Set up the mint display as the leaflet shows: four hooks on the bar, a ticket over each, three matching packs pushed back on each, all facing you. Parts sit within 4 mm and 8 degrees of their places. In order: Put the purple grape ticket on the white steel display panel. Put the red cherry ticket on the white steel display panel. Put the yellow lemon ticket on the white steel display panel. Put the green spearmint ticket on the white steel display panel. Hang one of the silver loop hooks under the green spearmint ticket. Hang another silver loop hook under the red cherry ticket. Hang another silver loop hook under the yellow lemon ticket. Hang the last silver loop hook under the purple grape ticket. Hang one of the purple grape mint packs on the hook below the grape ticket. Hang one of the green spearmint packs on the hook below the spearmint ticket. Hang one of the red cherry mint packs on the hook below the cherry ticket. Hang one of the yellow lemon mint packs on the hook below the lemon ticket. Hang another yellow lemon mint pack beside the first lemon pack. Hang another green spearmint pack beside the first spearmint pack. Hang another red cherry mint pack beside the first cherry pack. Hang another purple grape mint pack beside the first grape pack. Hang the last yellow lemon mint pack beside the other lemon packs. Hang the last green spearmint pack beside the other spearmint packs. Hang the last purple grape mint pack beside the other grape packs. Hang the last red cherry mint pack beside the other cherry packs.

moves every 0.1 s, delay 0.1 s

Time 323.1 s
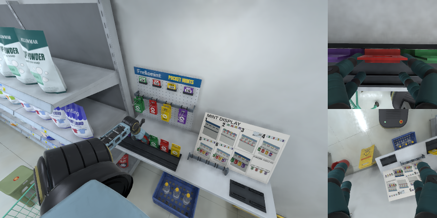C540 R586544255500600500430500571112t519434631i519566631m481566631r481434631e581499179 L463671376513595528590500457056t519535631i519464631m481464631r481536631e420608293 E545540

Lt500499500i500501500m500501500r500499500
Lt500493499i500511498m500511498r500490498
Lt500486497i500522495m500521495r500480495
L500498499t500483496i500526493m500525493r500475493
L500490499t500487498i500521496m500513497r500486497
L500480499i500518497m500502500r500497500
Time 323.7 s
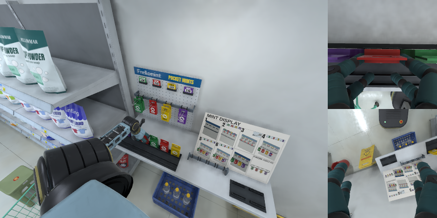C540 R586544255500600500430500571112t519434631i519566631m481566631r481434631e581499179 L463671376513595528590500457050t519532630i519466631m481485627r481515627e420608293 E545540

L500468499t500491499i500514498m500493503r500507503
L500458499t500493500i500511499m500490503r500510504
L500449499t500495500i500509499m500490503r500510503
L500443499t500496500i500507500m500492502r500508502e490487509
L500439499i500506500m500493501r500507501e491486512
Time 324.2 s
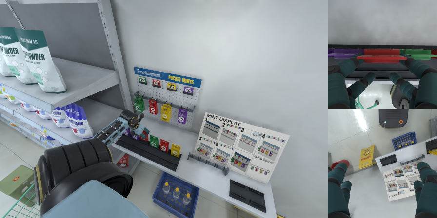C540 R586544255500600500430500571112t519434631i519566631m481566631r481434631e581499179 L463655376513595529590500457051t519533631i519465631m481478630r481523630e417605294 E545540

L501441502t500497500e494486517
L505450515i500505500m500496501r500504501
L508463529
L510477537m500498500r500502500
L509488536t500497500m500498500r500502500
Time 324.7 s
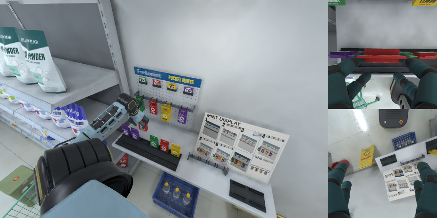C540 R586544255500600500430500571112t519434631i519566631m481566631r481434631e581499180 L465635382513595528590500457052t519533631i519465632m481471631r481529631e417599306 E545540

L506494524i500504500
Li500505499
Li500506499m500501500r500499500
Lt500496499i500507499m500502500
Lr500498500
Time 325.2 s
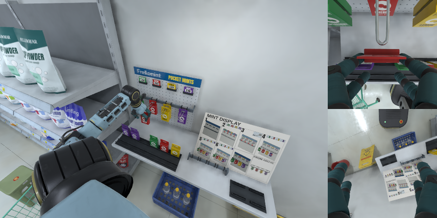C540 R586543255500600500430500571112t519434631i519566631m481566631r481434631e581499179 L467633390513595528590500457052t519533632i519465631m481470631r481530631e419597311 E545540

hold
L502499502t500497500i500506500r500500499
L504498507i500505500m500499500r500501500
L507498513
L510500518
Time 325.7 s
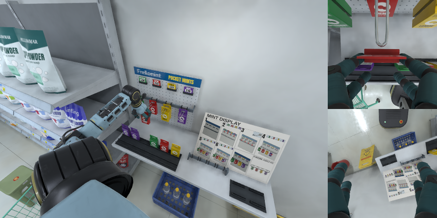C540 R586544255500600500430500571112t519434631i519566631m481566631r481434631e581499179 L468633391513595528590500457052t519533631i519465632m481471631r481529631e421596313 E545540

L511500522i500505499
L512499524
L512498525
L512497525
L511497522
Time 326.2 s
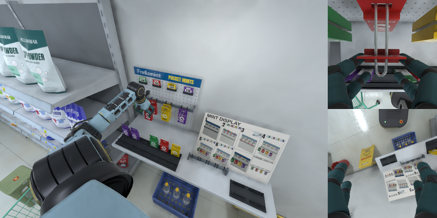C540 R586544255500600500430500571112t519434631i519566631m481566631r481434631e581499179 L473633401513595528590500457052t519533632i519465631m481471631r481530631e428593321 E545540

L508498517
L506499510
L503501504
L501502500
L500502499
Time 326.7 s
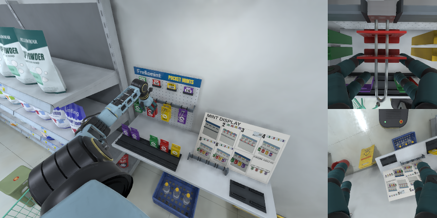C540 R586544255500600500430500571112t519434631i519566631m481566631r481434631e580499179 L475633407513595528590500457052t519533632i519465631m481471631r481530631e432592325 E545540

hold
hold
hold
hold
hold
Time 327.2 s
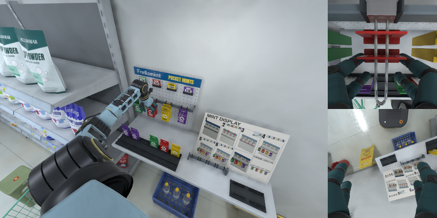C540 R586544255500600500430500571112t519434631i519566631m481566631r481434631e581499179 L475634407513595528590500457052t519533632i519465631m481471631r481530631e432592325 E545540

Le498497501
L499498497
hold
hold
hold
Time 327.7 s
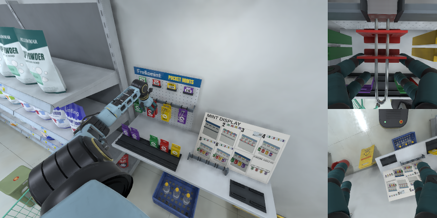C540 R586543255500600500430500571112t519434631i519566631m481566631r481434631e581499179 L475634407513595528590500457052t519533632i519465631m481471631r481530631e431591325 E545540

hold
Lt500498500i500503500
Lt500499500i500499500
Lt500502500i500498500m500498500r500502500
Lt500505500i500496500m500495500r500505500
Lt500507500i500494500m500491500r500509500
Lt500504500i500496500
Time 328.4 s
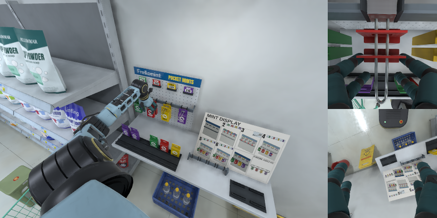C540 R586543255500600500430500571112t519434631i519566631m481566631r481434631e581499179 L475634407513595528590500457058t519536632i519462631m481468631r481532631e431591325 E545540

Li500500499
Li500502500m500497500
hold
Li500501500
L498498493
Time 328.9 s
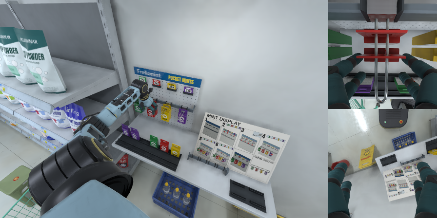C540 R586543255500600500430500571112t519434631i519566631m481566631r481434631e581499179 L475634407513595528590500457062t519539632i519461631m481462631r481538631e431591325 E545540

L494497484
L488497472
L481498458
L474500451
L466503449499500500500
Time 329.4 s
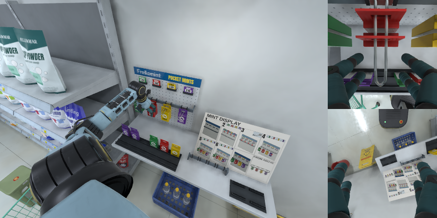C540 R586543255500600500430500571112t519434631i519566631m481566631r481434631e580499179 L471633398513595529590500457062t519539632i519461631m481461631r481538631e421594316 E545540

L459511456
L453522466
L452534476
L455544482
L462547486
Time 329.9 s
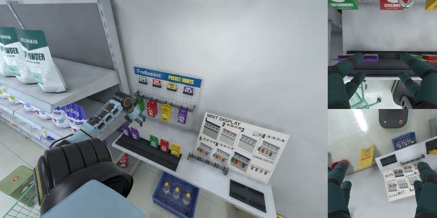C540 R586543255500600500430500571112t519434631i519566631m481566631r481434631e581499179 L454641383514595528590499457062t519539632i519461631m481461631r481538631e413600298 E545540

L469544488
L478532491
L488518494
hold
L499501498
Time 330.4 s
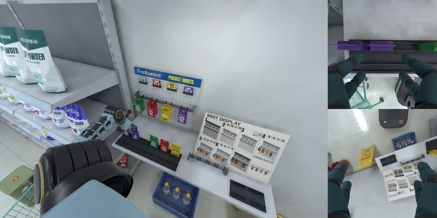C540 R586543255500600500430500571112t519434631i519566631m481566631r481434631e581499179 L444656380514595528590499457062t519539632i519461631m481461631r481538631e413603291 E545540

hold
hold
L501508501
L503517503e503501505
L504526506
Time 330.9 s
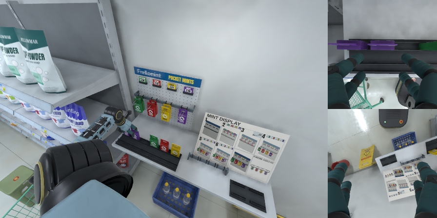C540 R586543255500600500430500571112t519434631i519566631m481566631r481434631e581499179 L444659380513595528590500457062t519539632i519461631m481461631r481538631e414603292 E545540

L504529508
L504530508
L504527507
L503519504
hold
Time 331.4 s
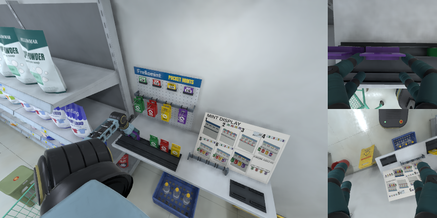C540 R586543255500600500430500571112t519434631i519566631m481566631r481434631e581499179 L445671383513595527590500457062t519539632i519461631m481461631r481538631e418605296 E545540

hold
hold
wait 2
Lt500496499i500505500m500505500r500495500
hold
Lt500495500i500505500m500505500r500495500
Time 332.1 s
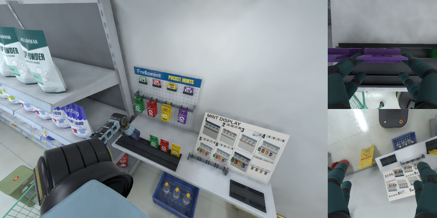C540 R586543255500600500430500571112t519434631i519566631m481566631r481434631e581499179 L446671384513595528590500457056t519536631i519464631m481464631r481536631e418605296 E545540

Lt500499500i500501500m500501500r500499500
Lt500494500i500510499m500509499r500491499
Lt500487498i500521496m500520496r500480496
Lt500482496i500528493m500527493r500473493
Lt500485497i500522495m500516496r500484496
L500493499i500520496m500505499r500495499
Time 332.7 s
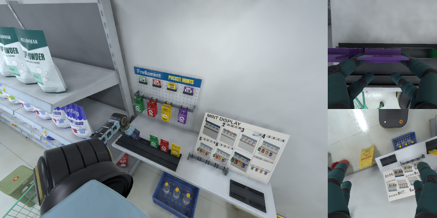C540 R586543255500600500430500571112t519434631i519566631m481566631r481434631e581499179 L446671384513595528590500457050t519533631i519467631m481485627r481515627e418605296 E545540

L500482499t500490499i500515498m500493503r500507503
L500467499t500492499i500512498m500490503r500510503
L500451499t500494500i500510499m500489503r500511503
L500440498t500495500i500508499m500491502r500509502
L500432498t500496500i500507499m500493501r500507501e487484505
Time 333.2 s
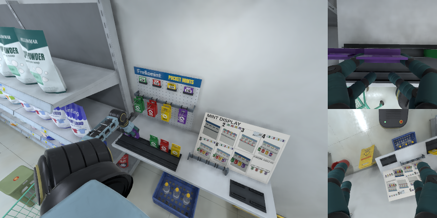C540 R586543255500600500430500571112t519434631i519566631m481566631r481434631e581499179 L446660384513595528590500457051t519533631i519466631m481479630r481521629e415603295 E545540

L506432496501500499500i500506499m500495501r500505501e489486504
L515438491504500498500t500496500m500496501r500504501e492491500
L530452484507500497500t500497500i500505500
L545471476511500495500m500498500r500502500
L557487472512500494500m500498500r500502500
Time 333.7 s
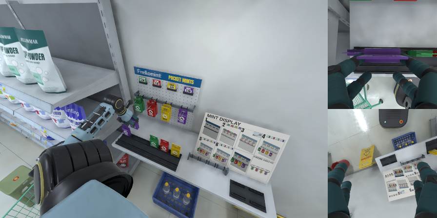C540 R586544255500600500430500571112t519434631i519566631m481566631r481434631e581499179 L452635381515593533591500458052t519534632i519465631m481472631r481528631e412600293 E545540

L565495471511500494500i500505499
L568497474508501496500e511512499
L569498477505501497500t500496499i500506499m500501500r500499500e515509514
L570499481501501499500i500507499e520507528
L571499484497500500500t500495499m500502500r500498500
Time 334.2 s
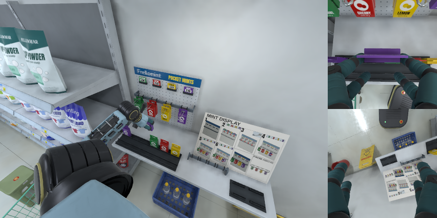C540 R586543255500600500430500571112t519434631i519566631m481566631r481434631e581499180 L479633371520587545591501458052t519534631i519465631m481471631r481529631e417606294 E545540

L571498488493500502500
L571497491490500504500t500496500
L566497494488501505500i500506499m500499500r500501500
L559497496488501505500t500497500
L544496497490501504500i500505500
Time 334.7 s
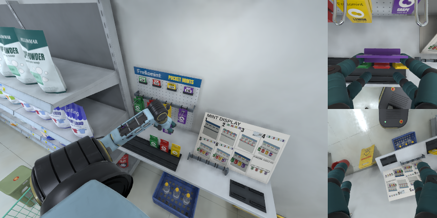C540 R586543255500600500430500571112t519434631i519566631m481566631r481434631e580499179 L508634366515593534591501458052t519534631i519465631m481472631r481528631e439608313 E545540

L526496498m500499500r500501500
Lm500499500r500501500
hold
Li500506499
Li500507499m500501500r500499500
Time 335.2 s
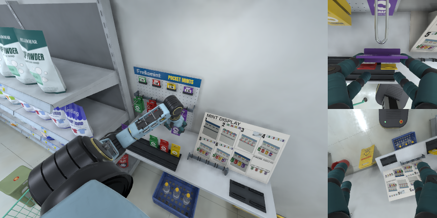C540 R586543255500600500430500571112t519434631i519566631m481566631r481434631e580499179 L516633366513595528590500457052t519534631i519465632m481471631r481529631e446608317 E545540

Lt500496500
hold
hold
L499500500t500496499
Li500506499m500499500
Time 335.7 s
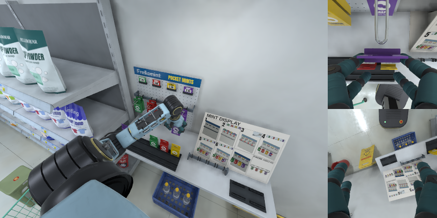C540 R586543255500600500430500571112t519434631i519566631m481566631r481434631e580499179 L516633366513595528590500457052t519534632i519466631m481472631r481528631e446608317 E545540

Li500505499r500501500
L500499499t500497500
hold
hold
L502499504t500496500i500507500m500501500r500499500
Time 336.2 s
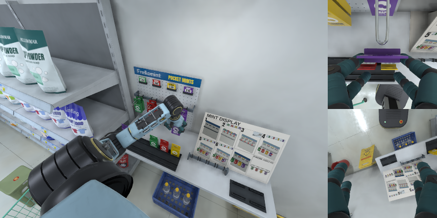C540 R586543255500600500430500571112t519434631i519566631m481566631r481434631e580499179 L517633366513595528590500457052t519534631i519465631m481471631r481529631e446608317 E545540

L505500510m500502500r500498500
L508500517
L511501522m500501500r500499500
L512500525t500496499i500506499m500499500r500501500
L512500525i500505499
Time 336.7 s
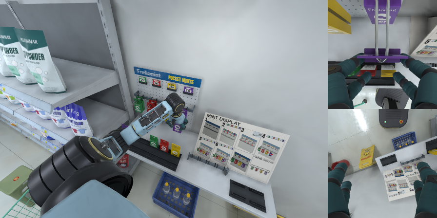C540 R586543255500600500430500571112t519434631i519566631m481566631r481434631e580499179 L520634373513595527590500457052t519534632i519466632m481472631r481527631e452607320 E545540

L512498525m500498500r500502500
L511498524
L509498519t500497500
L506499514
L503501507i500507499m500501500r500499500
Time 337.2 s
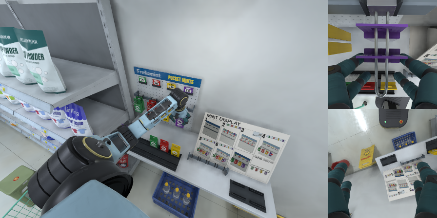C540 R586543255500600500430500571112t519434631i519566631m481566631r481434631e580499179 L525634383513595527590500457052t519534631i519465631m481471631r481529631e459604324 E545540

L501502503t500496500m500502500r500498500
Lt500495499i500508499
L500501499
Li500507500
Lt500497500i500506500m500499500r500501500
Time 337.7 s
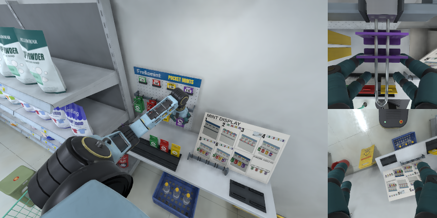C540 R586543255500600500430500571112t519434631i519566631m481566631r481434631e580499179 L525634384513595528590500457052t519533631i519465631m481473631r481527631e460603324 E545540

Li500505500
Lm500498500r500502500
hold
Lt500499500i500502500m500499500r500501500
Lt500501500i500499500m500501500r500499500
Lt500502500i500498500m500498500r500502500
Lt500504500i500496500m500496500r500504500
Lt500506500i500494500m500490500r500510500
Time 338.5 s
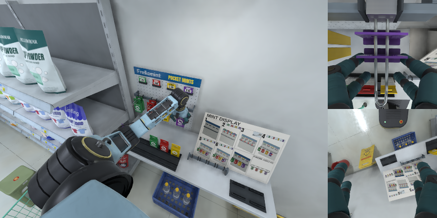C540 R586543255500600500430500571112t519434631i519566631m481566631r481434631e580499179 L525634384513595528590500457055t519535631i519464632m481471631r481529631e459604324 E545540

Lt500504499i500496499
Lt500501499i500500499
Lt500499500
hold
L499499498
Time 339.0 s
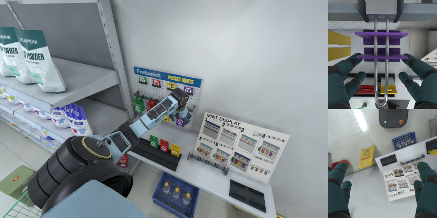C540 R586543255500600500430500571112t519434631i519566631m481566631r481434631e580499179 L525634384513595528590500457062t519539631i519461631m481462631r481538631e459604324 E545540

L496498492
L491497482e486504496
L484497467e475508489
L478499452e466511482
L476508443e462514475
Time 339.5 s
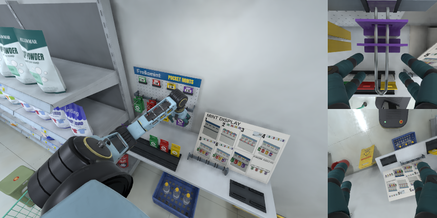C540 R586543255500600500430500571112t519434631i519566631m481566631r481434631e580499179 L522634377513595528590500457061t519539631i519461631m481462631r481538631e452606320 E545540

L478520440
L483534442
L489545447
L493549453
L495545460
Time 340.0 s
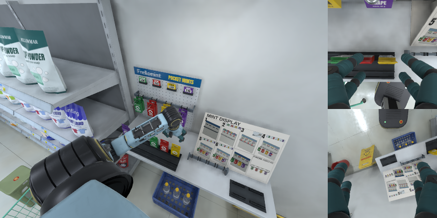C540 R586544255500600500430500571112t519434631i519566631m481566631r481434631e581499179 L515646354513595529590500457061t519539631i519461631m481461631r481538631e439612307 E545540

L497532471
L498518483
hold
hold
hold
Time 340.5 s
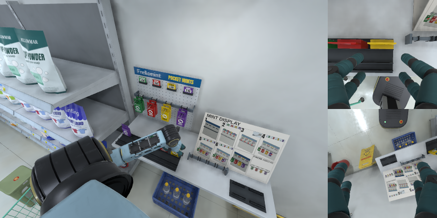C540 R586544255500600500430500571112t519434631i519566631m481566631r481434631e581499179 L514656345513595528590500457061t519539631i519461631m481461631r481538631e436614302 E545540

hold
L501508503
L502517507e503500503
L503526510
L504529510
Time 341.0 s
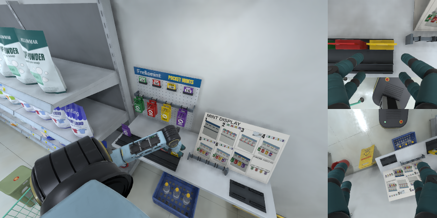C540 R586544255500600500430500571112t519434631i519566631m481566631r481434631e581499179 L514660347513595528590500457061t519539631i519461631m481461631r481538631e437614303 E545540

L504530509
L503528507
L502519505
hold
hold
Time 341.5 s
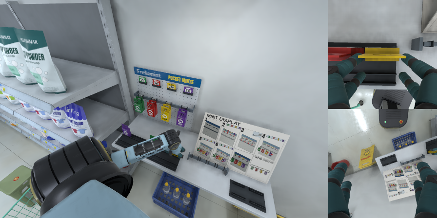C540 R586544255500600500430500571112t519434631i519566631m481566631r481434631e580499179 L516671350513595528590500457061t519539631i519461631m481461631r481538631e440616302 E545540

hold
hold
Lt500495500i500505500m500505500r500495500
hold
Lt500495500i500505500m500505500r500495500
Lm500503500r500497500
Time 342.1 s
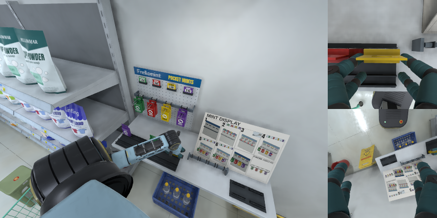C540 R586544255500600500430500571112t519434631i519566631m481566631r481434631e580499179 L516671351513595528590500457054t519535631i519464631m481465631r481535631e440616302 E545540

Lt500492498i500514498m500513498r500487498
Lt500485497i500524495m500522495r500478495
L499494499t500484496i500525494m500522494r500478494
L499483499t500485497i500522495m500512497r500488497
L499468499t500489499i500517497m500499501r500501501
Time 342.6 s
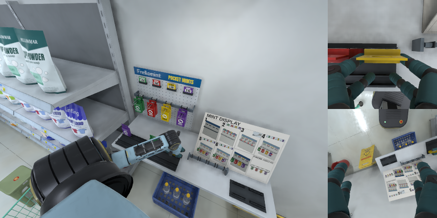C540 R586544255500600500430500571112t519434631i519566631m481566631r481434631e580499179 L516670350513595528590500457050t519532630i519466631m481485627r481514627e440616302 E545540

L500453500t500492499i500513498m500491503r500509503e498494511
L500442500t500494500i500510499m500489504r500511504e500492515
L500434499t500495499i500508499m500490502r500510502e503492518
L496433503t500496500i500507500m500492502r500508502e505491519
L490437510t500496500i500506500m500494501e503489520
